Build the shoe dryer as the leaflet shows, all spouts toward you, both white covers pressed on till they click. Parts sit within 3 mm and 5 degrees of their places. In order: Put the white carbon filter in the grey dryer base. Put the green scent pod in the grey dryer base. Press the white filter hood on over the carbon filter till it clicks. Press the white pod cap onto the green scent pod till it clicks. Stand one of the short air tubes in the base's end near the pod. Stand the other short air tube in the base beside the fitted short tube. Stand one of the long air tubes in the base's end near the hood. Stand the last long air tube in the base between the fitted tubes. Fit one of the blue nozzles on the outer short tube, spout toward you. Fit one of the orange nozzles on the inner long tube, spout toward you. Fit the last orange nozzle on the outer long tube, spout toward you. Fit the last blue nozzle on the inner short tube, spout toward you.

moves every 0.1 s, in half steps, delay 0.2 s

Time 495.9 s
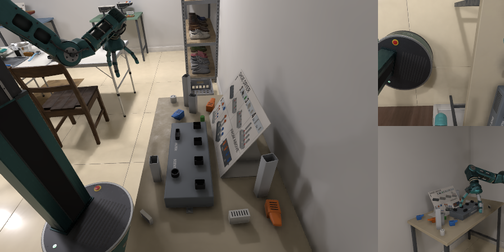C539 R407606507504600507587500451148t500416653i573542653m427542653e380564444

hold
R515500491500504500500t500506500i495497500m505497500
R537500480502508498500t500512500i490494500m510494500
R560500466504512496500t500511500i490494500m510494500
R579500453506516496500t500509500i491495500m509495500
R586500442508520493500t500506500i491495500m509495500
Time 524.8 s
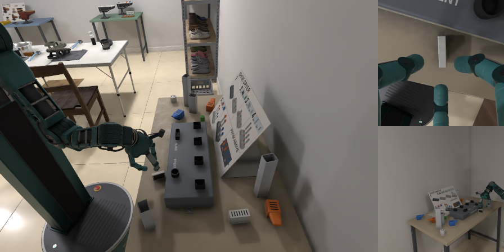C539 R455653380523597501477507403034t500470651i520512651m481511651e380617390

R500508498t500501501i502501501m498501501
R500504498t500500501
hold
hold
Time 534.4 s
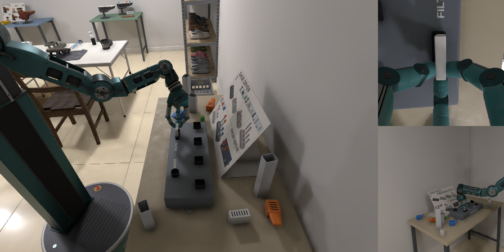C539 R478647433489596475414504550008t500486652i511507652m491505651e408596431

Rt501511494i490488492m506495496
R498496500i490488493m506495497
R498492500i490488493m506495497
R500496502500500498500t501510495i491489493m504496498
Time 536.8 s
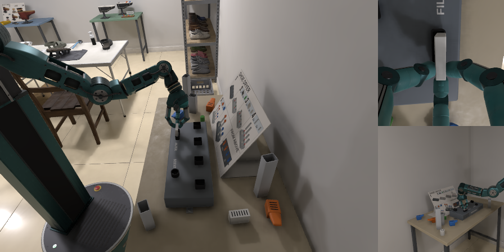C539 R478647433490598483414500551008t500486651i511507652m491505651e408598428

R500498500t501507496i493491495m501498499
R498494500t501508496i492491495m502497499
R500494500t501509496i492491495m501497499
R500498500498498500500t501509496i492491495m501497499
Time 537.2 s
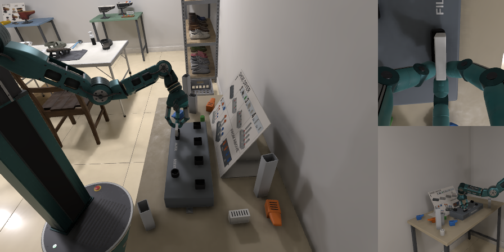C539 R478646433490598483414500551009t500486651i512507652m491505652e407598428

Rt501509496i492491495m501497499
R500502500t501509496i492491495m501497499
Rt501509496i492491495m501497499
Rt501509496i492491495m502497499
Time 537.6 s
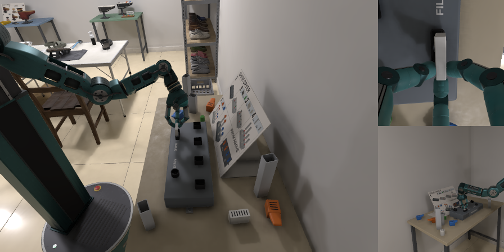C539 R478646433490598482414500551009t500486652i512507652m490506652e407598428

Rt501509496i492491495m502497499
R500500502500502500500t501509496i492491495m502497499
R500502504502502500500t501509495i492491494m502497498
R500504504504502500500t501509495i492491494m502497498
R500508502t501509495i492491494m501497498
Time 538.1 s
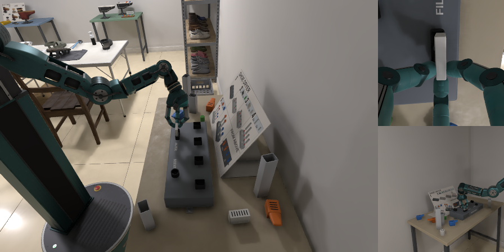C539 R478646433490598483414500551009t500486652i512507652m490506652e408597428

R500512500t501509496i491490494m502497499
R500514502t501510495i490489493m503496498
R502502502500500500500t501511495i489489493m504495498
R500500502t501511494i489489493m505495497
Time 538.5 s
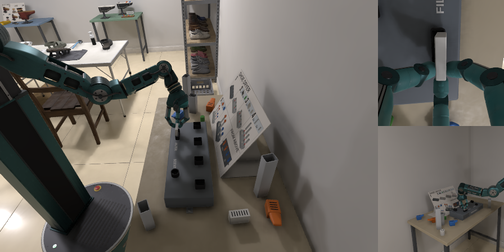C539 R478647433490598484415500552008t500486651i512507651m491505651e408597428

Rt501511495i489488493m505495498
Rt501511495i489488493m504495498
Rt501511495i489488493m504496498
Rt501511494i489488492m504496497
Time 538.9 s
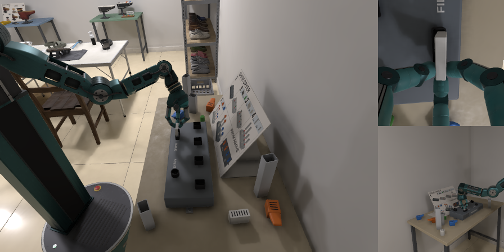C539 R478647433490598484415500552008t500486651i512507652m491505652e408597428

Rt501511494i489488492m504496497
R498500502t501511494i489488492m504496497
R498494502t501510495i490488493m504496498
R498494498504498502500t501510495i490488493m504496498
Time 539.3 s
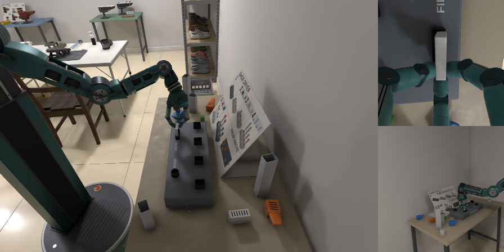C539 R478647433490598484415500552008t500487651i512507652m491505652e408597428

R500498496508496501500t501507497i493491495m500498499
R500500494508498499500t501507497i492491495m501498499
Rt501509496i492491495m501498499
R500500500502500500500t501509496i492491495m501497499
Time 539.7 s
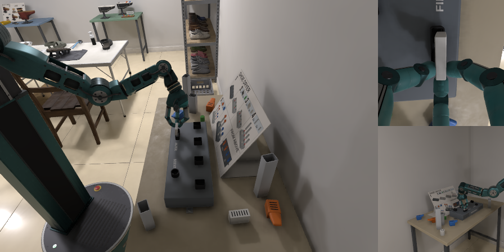C539 R478646433490599488414497551009t500486652i512507652m491505652e407599427

Rt501509496i492491495m501497499
R500500500t501509495i492491494m501497499
R500502500496500500500t501509495i492490494m501497499
R500502500490500501500t501509496i491490494m501497499
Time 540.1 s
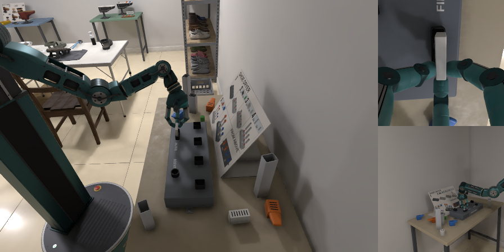C539 R478646433490599489414497551009t500486652i512507652m491505652e407599426

R502504502486498499500t501508496i492491494m501497499
R502506502484498499500t501508496i492491494m501498499
R500508500488500499500t501509496i492491495m501498499
R500512500t501509496i492491495m501498499
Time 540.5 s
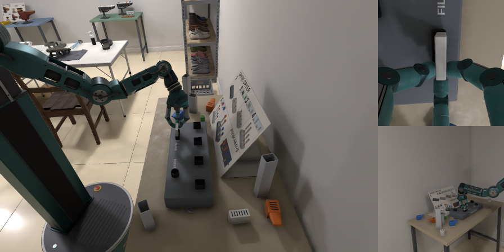C539 R478647433490597479413502550008t500486652i512507652m491505652e408597429

R498516498t501510495i491490494m502497499
R500500500t501511494i489489493m504496498
R498498500t501510495i490489494m504496498
Rt501510495i489489493m504496497
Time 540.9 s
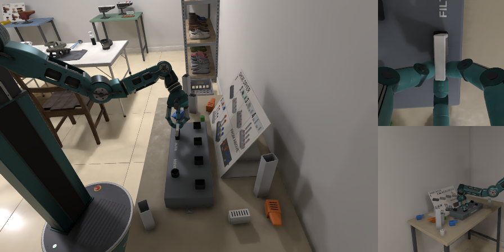C539 R478647433491597477413504550008t500486652i512507651m491505652e408597430

Rt501510495i489488492m504496497
Rt501510495i489488493m504496498
Rt501510495i489488493m504496498
Rt501507496i493491495m501498499
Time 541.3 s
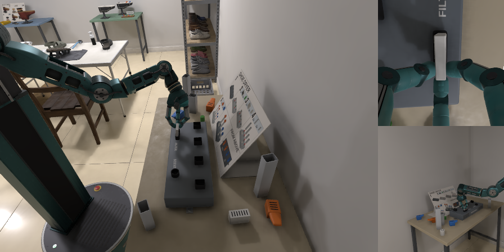C539 R478647433491597477413503550008t500486652i512507652m491505651e408597430

R498496500t501507497i493491495m501498499
R498494500t501509496i492491495m501498499
R500494500502500494500t501509496i492491495m501498499
R500496498501502488500t501509496i492491495m501498499
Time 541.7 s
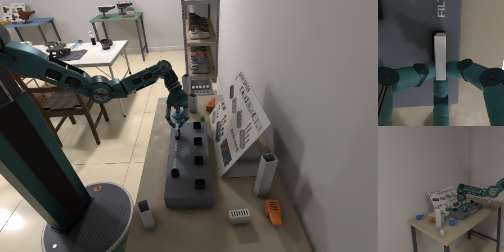C539 R478647433490597477413503550009t500486652i512507652m491505652e407597430

R498498498501502488500t501509496i492491494m501497499
R496498500503500488500t501509496i492491494m501497499
R498498500503500486500t501509496i492491494m501497499
R498498500501500488500t501509496i492491494m501497499
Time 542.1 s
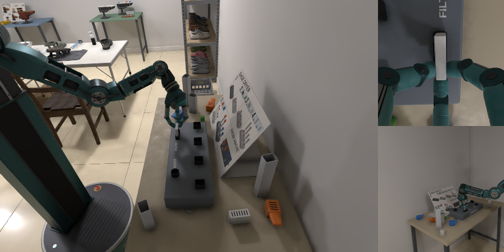C539 R478646433499598479414510551009t500486652i512507652m491505652e403601428

R498498500t501509496i492491495m501497499
R500500500500500498500t501508496i491491495m501498499
Rt501508496i491491495m501498499
R500500500t501508496i491490494m501498499
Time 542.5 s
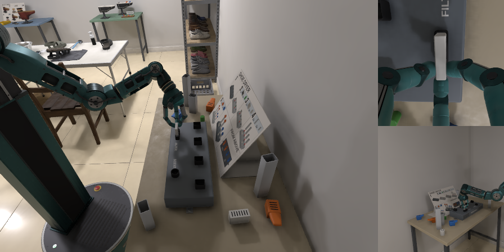C539 R478646433505598480415515551009t500487652i512507652m491505652e400604428

Rt501509496i491490494m502498499
R498502502t501509496i491490494m502498499
R500504502t501508496i491490494m502498499
R500508500t501508496i491490494m502498499
R500510500t501508496i491490494m501498499
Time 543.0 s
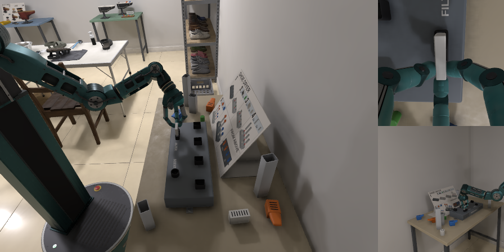C539 R478646433505598480415515551009t500486652i512507652m491505652e400604428

R500512500t501509496i491490494m501498499
R500510500t501509496i491490494m501498499
R500510500t501508496i491490494m502498499
R500510500t501508496i491490494m502498499
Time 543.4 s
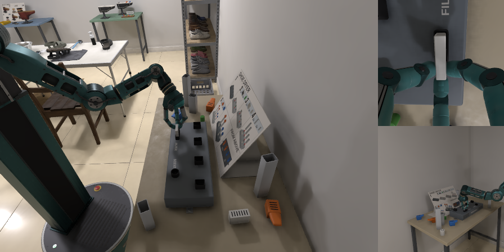C539 R478648433505598480415515551009t500486652i512507652m490506652e400604428

R500510500t501508496i491490494m502498499
R498510500t501508496i491490494m502498499
Rt501508496i491490494m502498499
Rt501508496i491490494m501498499
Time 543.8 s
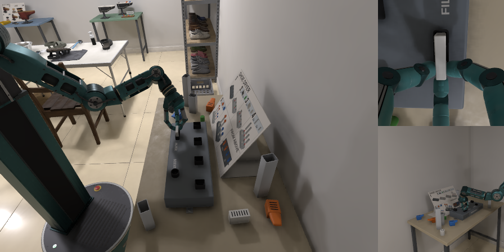C539 R478651433505598480415515551009t500486652i512507652m491505652e400604428

R500500500t501509496i491490494m501498499
Rt501509496i491490494m501498499
Rt501506497i494493496
Rt500502499i498498499m500499500
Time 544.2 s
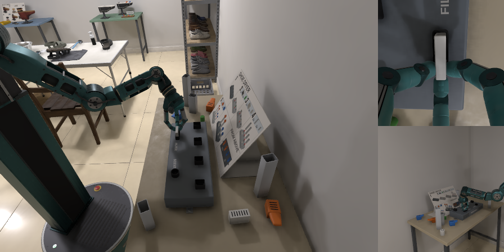C539 R478651433505598480415515551009t500486652i512507652m491505652e400604428

Rt500499500i501500500m499500500
Rt500499500i501501500m498501500
Rt500498500i501501500m498501500
Rt500498499i502501499m497502500
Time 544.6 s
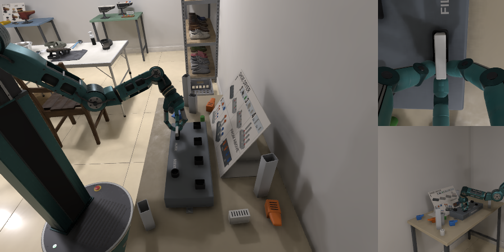C539 R478651433505598480415515551012t500485652i513508653m490506652e400604428

Rt500494499i505503499m493504500
Rt500494500i505503500m492504500
Rm494504501
hold
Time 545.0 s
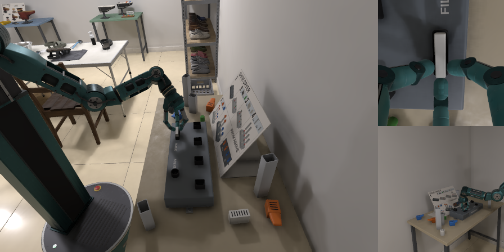C539 R478651433505598480415515551022t500479652i517510652m484509652e400604428

hold
hold
R498482504502504496500t500497500i504502500m496502500
R493466510505506492500t500493500i507504500m493504500
R484468525513514481500
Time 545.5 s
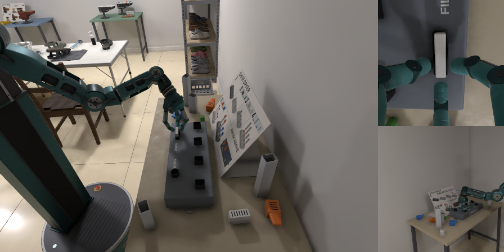C539 R478651433505598480415515551027t500477652i519511652m481511653e400605428

R477478540522522472500
R469490554528524470500
R464498564532524470500
R464500564534524474500
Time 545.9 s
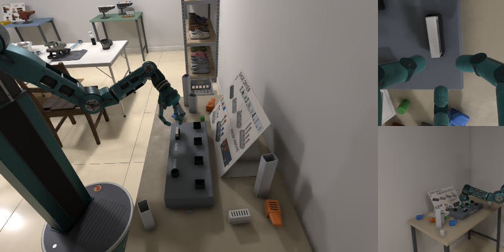C539 R474644440519598491426521564042t500471652i525515652m475515653e392610428

R468502562535520478500
R471502554533516482500
R475502546529514486500
R482500533524510492500
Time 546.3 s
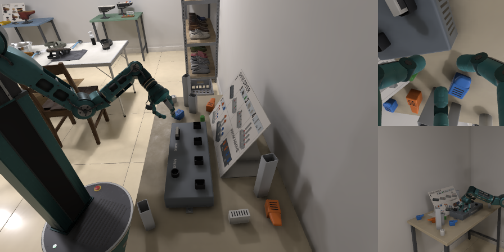C539 R467644455538592511441515579042t500471652i526515652m474515653e382615428

R489500523516506495500
R495502512508504497500
R498500504
hold
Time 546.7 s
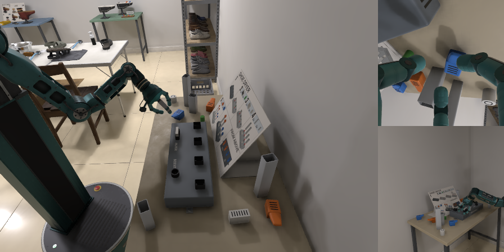C539 R464644462545587522448506585042t500471652i526515652m474515653e378617427

hold
B503500501
B512500503
B525500506
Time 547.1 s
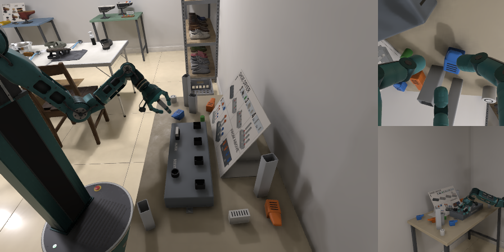C539 R464644462545587522448506585042t500471652i526515652m474515653e379616427

B538500510
B549501512
B556501514
B560501514
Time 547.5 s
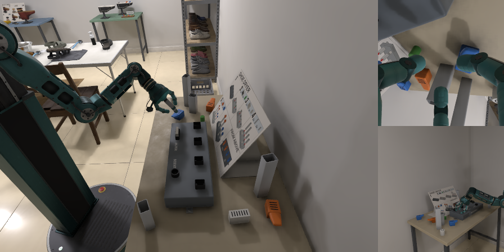C539 R477644461545586523446506584042t500471652i526515652m474515653e393616424

B561501514
B559501514
B554501513
B547500511
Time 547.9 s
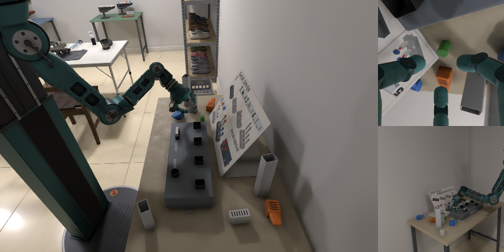C539 R501644460543587525442506581042t500471652i526515652m474515653e418616419

B536500508
B524500506
B511500504
hold
